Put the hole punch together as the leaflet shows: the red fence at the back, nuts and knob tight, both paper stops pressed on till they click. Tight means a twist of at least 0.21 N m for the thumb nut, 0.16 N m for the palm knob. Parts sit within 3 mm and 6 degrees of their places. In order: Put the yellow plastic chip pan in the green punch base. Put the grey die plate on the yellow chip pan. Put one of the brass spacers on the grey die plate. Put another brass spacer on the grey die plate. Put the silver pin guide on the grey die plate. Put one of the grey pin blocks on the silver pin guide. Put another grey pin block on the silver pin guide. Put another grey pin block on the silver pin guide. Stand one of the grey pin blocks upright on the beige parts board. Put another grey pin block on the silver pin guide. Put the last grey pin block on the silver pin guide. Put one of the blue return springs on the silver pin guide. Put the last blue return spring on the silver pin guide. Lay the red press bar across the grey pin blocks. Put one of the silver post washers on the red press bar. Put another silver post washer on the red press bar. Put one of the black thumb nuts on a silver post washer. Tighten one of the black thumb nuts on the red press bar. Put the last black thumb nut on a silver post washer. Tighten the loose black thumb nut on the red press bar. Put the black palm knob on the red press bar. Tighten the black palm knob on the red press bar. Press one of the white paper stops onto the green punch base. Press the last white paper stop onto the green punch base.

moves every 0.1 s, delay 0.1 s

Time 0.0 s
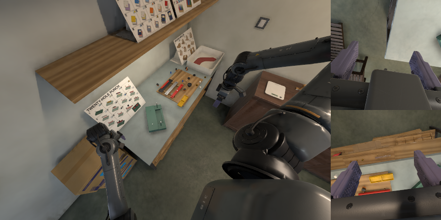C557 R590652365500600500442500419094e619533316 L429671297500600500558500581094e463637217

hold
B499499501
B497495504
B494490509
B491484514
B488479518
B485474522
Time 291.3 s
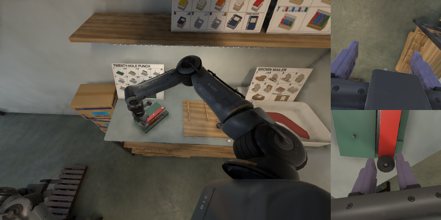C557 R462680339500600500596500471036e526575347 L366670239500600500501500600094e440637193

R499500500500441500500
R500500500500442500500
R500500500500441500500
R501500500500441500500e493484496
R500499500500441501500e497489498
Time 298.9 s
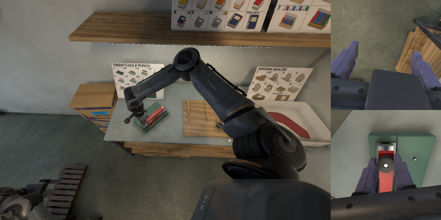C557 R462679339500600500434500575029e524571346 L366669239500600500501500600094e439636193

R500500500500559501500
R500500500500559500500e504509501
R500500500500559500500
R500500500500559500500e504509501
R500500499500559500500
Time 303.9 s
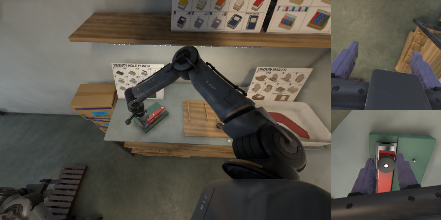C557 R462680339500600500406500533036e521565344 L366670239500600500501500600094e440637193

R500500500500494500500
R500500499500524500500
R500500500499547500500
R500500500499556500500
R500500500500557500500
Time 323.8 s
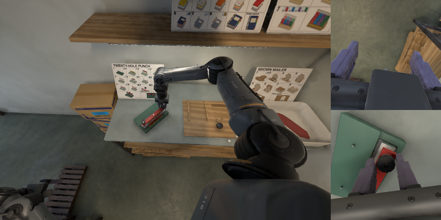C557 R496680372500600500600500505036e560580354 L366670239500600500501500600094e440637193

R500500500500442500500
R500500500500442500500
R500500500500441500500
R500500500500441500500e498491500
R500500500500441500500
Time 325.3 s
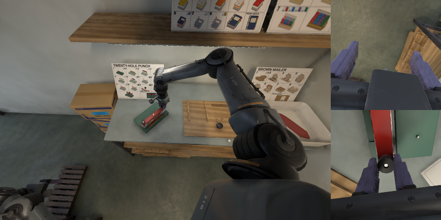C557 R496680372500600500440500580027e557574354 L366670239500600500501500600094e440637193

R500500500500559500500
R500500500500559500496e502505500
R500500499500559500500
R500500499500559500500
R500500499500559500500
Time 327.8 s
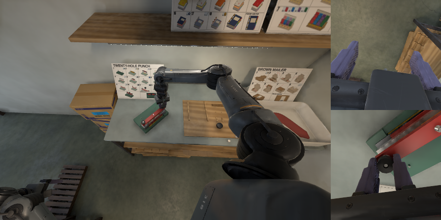C557 R496680372501600500405501468027e562589352 L366670239500600500501500600094e440637193

R500500500500499500515
R500500500500494501509
R500500500500474500500
R499500500500454500500
R499500500500444500500
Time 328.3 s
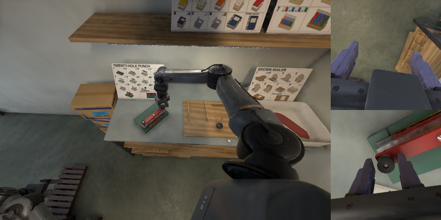C557 R496680372500600500424500435036e562589352 L366670239500600500501500600094e440637193

R501500500500442500500e498492502
R501500500500441500500
R500500500500441500500
R500500500500441500500
R500500500500441500500
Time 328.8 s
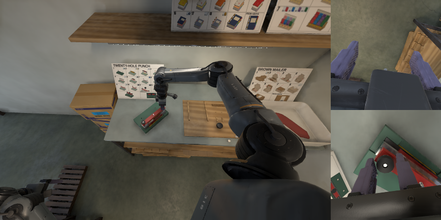C557 R496680372500600500525500403036e561585353 L366670239500600500501500600094e440637193

R500500500500441500500
R500500500500441500500e499491501
R500500500500441500500
R500500500500441500500
R500500500500441500500
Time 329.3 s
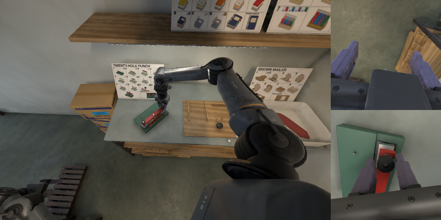C557 R496680372500600500598500481036e560582353 L366670239500600500501500600094e440637193

R500500500500441500500
R500500500500442500500e497491501
R500500500500442500500
R500499500500441501500
R500500500500441501500
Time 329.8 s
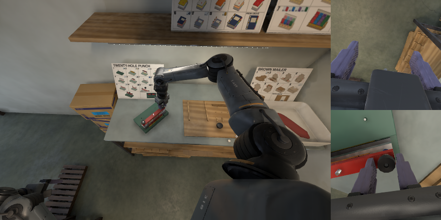C557 R496680372500600500560500580036e559578354 L366670239500600500501500600094e440637193

R501500500500441500500
R500500500500441500500
R500500501500441500500e496491500
R500500500500441500500
R499500500500441500500
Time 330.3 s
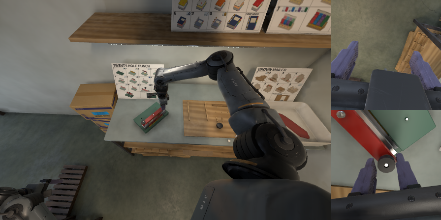C557 R496680372500600500454500589036e558575354 L366671239500600500501500600094e440637193

R500500500500446500488
R500500500500467500500
R500500500500494500500
R500500500500525500500
R500500500500548500500
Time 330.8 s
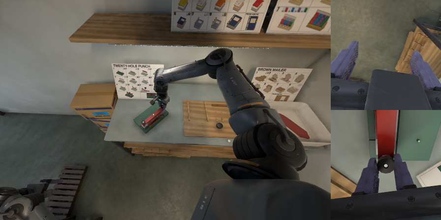C557 R496680372500600500426500568029e557574354 L366671239500600500501500600094e440637193

R500500500500557500500e503506500
R500500500500559500494
R500500500500559500500
R500500499500559500500
R500500499500559500500e502505500
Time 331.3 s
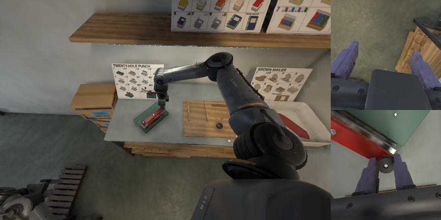C557 R496680372500600500528500596028e559578354 L366671239500600500501500600094e440637193

R500500499500559500500
R500500499500559500500
R500500499500559500500
R500500499500559500500
R500500499500559500500e502504499
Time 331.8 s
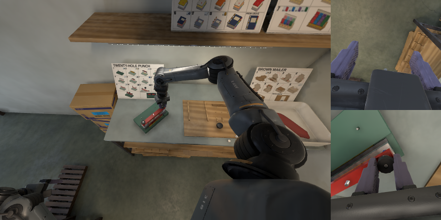C557 R496680373500600500599500517028e560582353 L366670239500600500501500600094e440637193

R500500498500559500500
R500500498500559500500
R499500498500559500500
R499500499500559501500
R499500499500559501500e501502500
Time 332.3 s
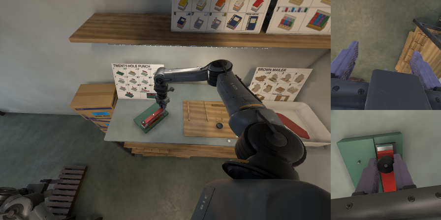C557 R496681372501600501558500418028e561585353 L366671239500600500501500600094e440637193

R499500499500559501500
R499500499500559500500
R499500499500559500500
R499500499500559501500
R499500499500559501500
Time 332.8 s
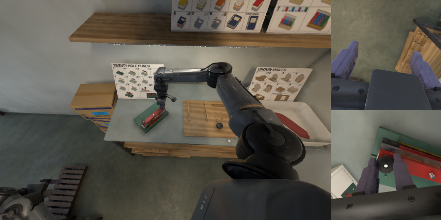C557 R496680372501600500451501413028e562588352 L366670239500600500501500600094e440637193

R499500500500559500500e501503499
R499500500499555500500
R499500500500534500500
R499500500500512501500
hold
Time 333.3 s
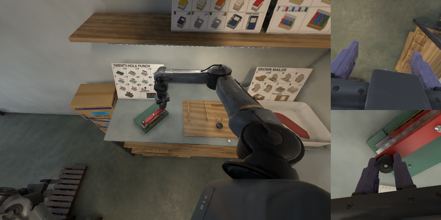C557 R496680372500600500405500470028e562589352 L366670239500600500501500600094e440637193

R500500500500500500500
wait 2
R499500500500499500514
R499500500500494500508
R500500500500474500500
R500500500500454500500
R500500500500445500500
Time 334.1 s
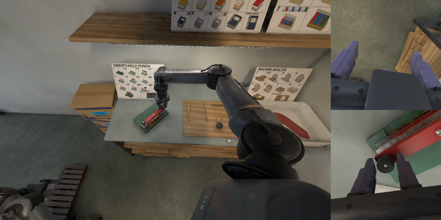C557 R496680372500600500416500445042e562589352 L366670239500600500501500600094e440637193

R500500500500442500500e500493501
R500500500500441500500
R500500500500441500500
R500500500500441500500
R501500500500441500500e500492501
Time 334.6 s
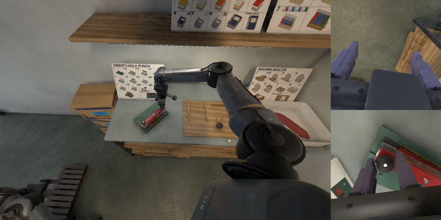C557 R496680372500600500512500401036e561586353 L366670239500600500501500600094e440637193

R500500500500441500500
R500500500500441500500
R500500500500441500500
R500500501500441500500
R500500500500441500500e498491501
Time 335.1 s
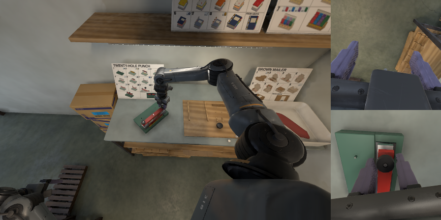C557 R496680372500600500595500468036e560583353 L366670239500600500501500600094e440637193

R500500500500441500500
R500499500500441500500
R500500500500441500500
R500500500500441501500
R500500500500441500500e499492500
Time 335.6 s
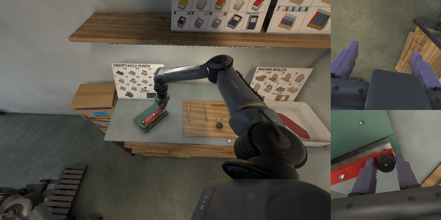C557 R496680372500600500570500571036e560579354 L366670239500600500501500600094e440637193

R500500500500441500500
R499500500500441500500
R500500500500441500500
R501500500500441500500e497490500
R500500500500441500500
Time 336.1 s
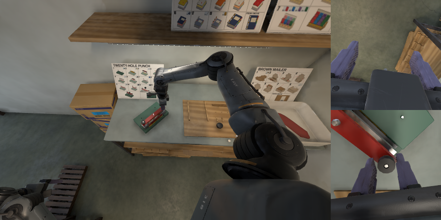C557 R496680372500600500466500594036e558575354 L366670239500600500501500600094e440636193

R499499500500446500488
R500500500500468500500
R501500500500494500500
R500500500500524500500
R500500500500548500500
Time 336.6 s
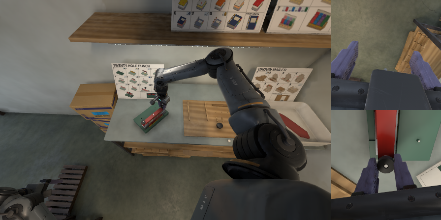C557 R496680372500600500422500562029e557574354 L366670239500600500501500600094e440637193

R500500500500558500493
R500500500500559500504e502506500
R501500500500559500500
R501500499500559500500
R501500499500559500500
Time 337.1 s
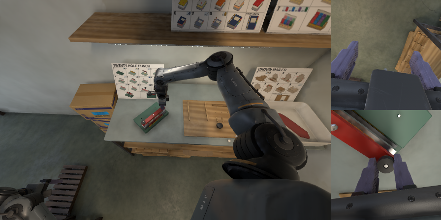C557 R496680372500600500518500598029e559578354 L366670239500600500501500600094e440637193

R501500499500559500500
R501500499500559500500e501504500
R500500499500559500500
R500500498500559500500
R500500498500559500500
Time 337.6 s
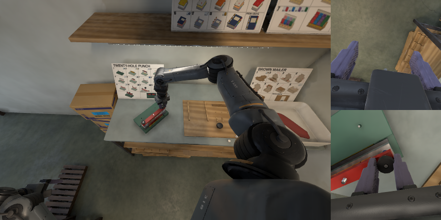C557 R496680373500600501597500526029e560581353 L366670239500600500501500600094e440637193

R500500498499559500500
R500500498499559501500e501504500
R499500498500559501500
R499500498500559500500
R499500499500559500500
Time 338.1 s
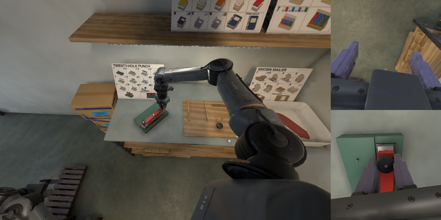C557 R496680372500600501565500424029e561585353 L366670239500600500501500600094e440637193

R499500499500559501500
R499500499500559501500
R499500499500559500500e501503499
R499500499500559500500
R499500499500559500500
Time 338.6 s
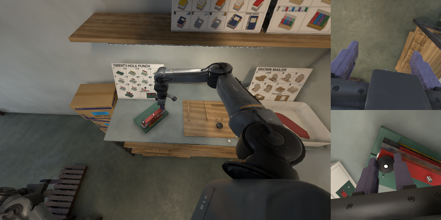C557 R496681372501600500460500409029e562588352 L366670239500600500501500600094e440637193

R499500500500559500500
R499500500500554500500
R499500500500534500500
R499500500500512500500
hold
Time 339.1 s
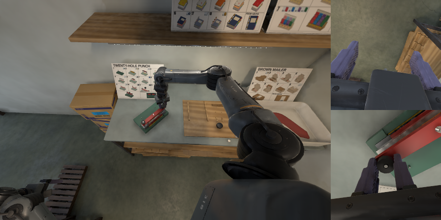C557 R496681372501600500404500471029e562591352 L366670239500600500501500600094e440637193

hold
R500500500500499500514
R500500500500494500507
R500500500500474500500e500494501
R499500500500454500500
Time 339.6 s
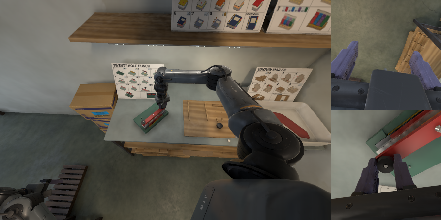C557 R496681372501600500410500455029e562590352 L366670239500600500501500600094e440637193

R499500500500444500500
R500500500500442500500
R501500500500441500500
R501500500500441500500e498492502
R500500500500441500500
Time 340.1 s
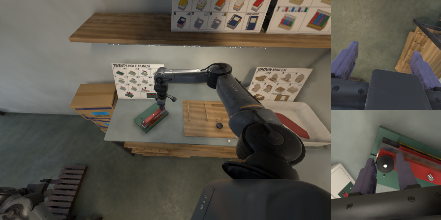C557 R496681372500600500499500400036e561586353 L366670239500600500501500600094e440637193

R500499501500441500500
R500500500500441500500
R500500500500441500500
R500500500500441500500e499491501
R500500500500441500500
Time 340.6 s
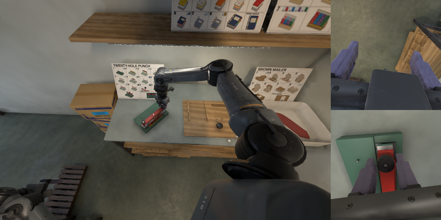C557 R496681372500600500590500456036e561583353 L366670239500600500501500600094e440637193

R499500500500441500500
R500500500500441500500
R500500500500441500500
R500500500500441500500
R500500499500441500500e497492501
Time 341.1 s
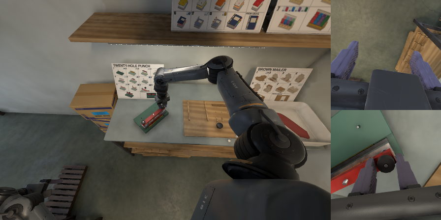C557 R496681372500600500579500562036e560580353 L366670239500600500501500600094e440637193

R500500500500441500500
R500500501500442500500
R500500500500442500500
R500499500500441500500e498491500
R500500500500441500500
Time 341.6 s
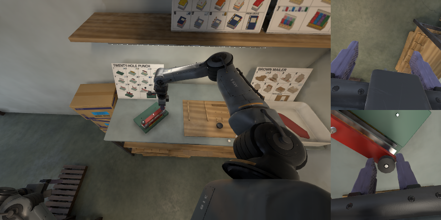C557 R496680372500600500479500598036e558576354 L366670239500600500501500600094e440637193

R500500500499441500500
R500500500500445500483
R500500500500467500500
R500500499500494500500
R500500500500524500500
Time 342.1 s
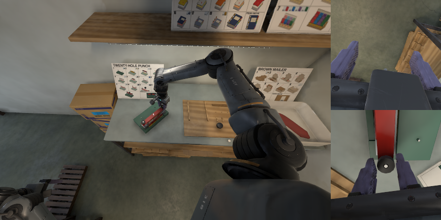C557 R496680372500600500420500560028e557573354 L366670239500600500501500600094e440637193

R500500500500546500500e501502500
R501500500500555500500
R501500500500557500500
R501500500500557500500
R501500499499557500490
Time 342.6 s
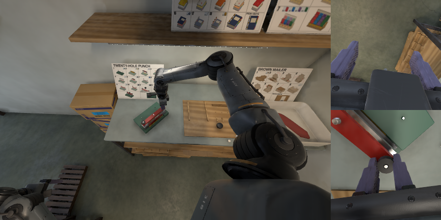C557 R496681372500600500505500600027e558577354 L366670239500600500501500600094e440637193

R501500499500557500500
R501500499500557500500
R501500499500557500500
R501500499500557500500e501504500
R500500498500557500500
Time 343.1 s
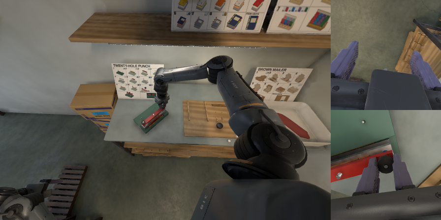C557 R496680373500600500591500542027e560581353 L366670239500600500501500600094e440637193

R500500498500557500500
R500500498500557500500
R500500498500557500500
R500500498500557500500e502504499
R499500498500557500500
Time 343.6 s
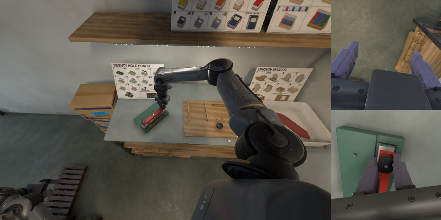C557 R496681373500600500579500439027e561584353 L366670239500600500501500600094e440637193

R499500498500556500500
R499500498500556501500
R499500499500557501500e500503500
R499500499500557500500
R498500499500557500500
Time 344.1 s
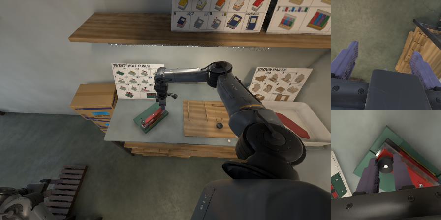C557 R496681372501600500484500401027e561587353 L366670239500600500501500600094e440637193

R498500499500553501500
R499500500500534501500
R499500500
R499500500500503500500
hold
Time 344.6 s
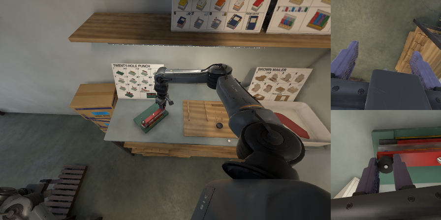C557 R496681372500600500438500421027e562589352 L366670239500600500501500600094e440637193

hold
R499500500500513500500
R499500500500526500500
R499500500500531500500
R499500500500529500500
R499500500500519500500
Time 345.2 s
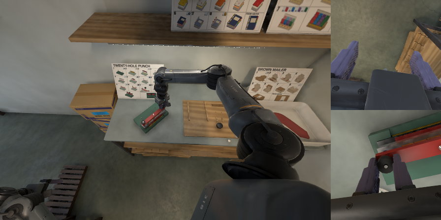C557 R496681372500600500415500447027e562590352 L366670239500600500501500600094e440637193

hold
hold
R500500499500500500515
R500500499500496500508
R500500499500479500500e500495501
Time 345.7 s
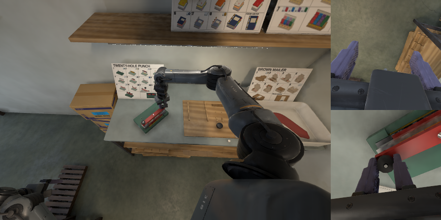C557 R496681372501600500411501455028e562590352 L366670239500600500501500600094e440637193

R500500500500460500500
R500500501500451500500
R500500500500449500500
R500500500500449500500
R500500500500449500500e500494501
